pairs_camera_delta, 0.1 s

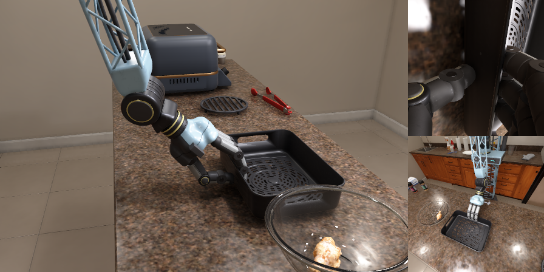R 65 87 929, 69 58 43, 69 -71 -14, 0, tips 0 -13 174, 30 11 178, 0 11 178, -30 11 178. Camera 1418, 0 -91 -41

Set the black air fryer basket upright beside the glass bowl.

position x=-1 y=-1 z=+0 rotation rx=+0.2 ry=+0.3 rz=-0.7 grip=+1 thumb thumb_x=+0 thumb_y=-1 thumb_z=+0 index index_x=+0 index_y=+1 index_z=+0 middle middle_x=+0 middle_y=+1 middle_z=+0 ring ring_x=+0 ring_y=+1 ring_z=+0
